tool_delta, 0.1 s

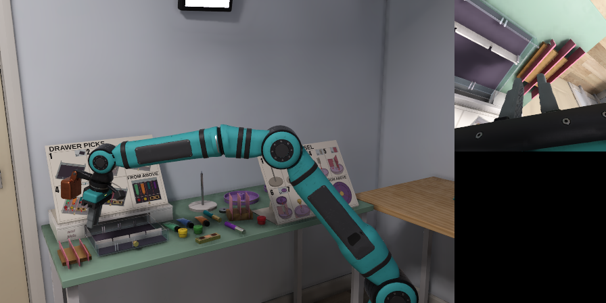R -452 504 1355, -27 96 7, -22 0 -98, 22. Base. Camera 618, 0 20 98, 100 2 0

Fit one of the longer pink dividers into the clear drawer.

R476540501514488542500 B500500500
